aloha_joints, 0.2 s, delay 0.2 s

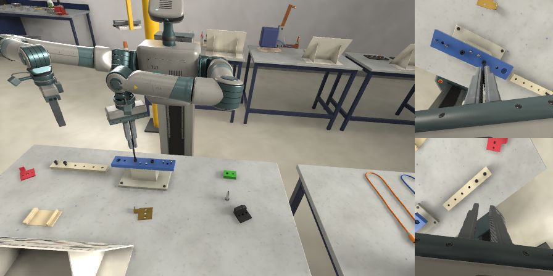R joints 120 71 -104 126 -74 96 102, 443 -380 208, 0 0 -100, -74 -68 0, 24. L joints 99 9 -86 99 100 -94 -55, 525 -63 185, 0 0 -100, 57 -82 0, 5. Torso joints 680. Base. Camera 1183 224 724, -81 0 -59, -5 100 6
[1.727, 0.157, -1.493, 1.726, 1.738, -1.647, -0.954, 0.04, 2.095, 1.237, -1.813, 2.201, -1.285, 1.674, 1.785, 0.19, 0.680, 0.000, 0.000, 0.000]

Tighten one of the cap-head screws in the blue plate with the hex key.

[1.778, 0.159, -1.556, 1.726, 1.778, -1.586, 0.050, 0.00, 2.095, 1.237, -1.813, 2.200, -1.285, 1.674, 1.785, 0.19, 0.680, 0.000, 0.000, 0.000]
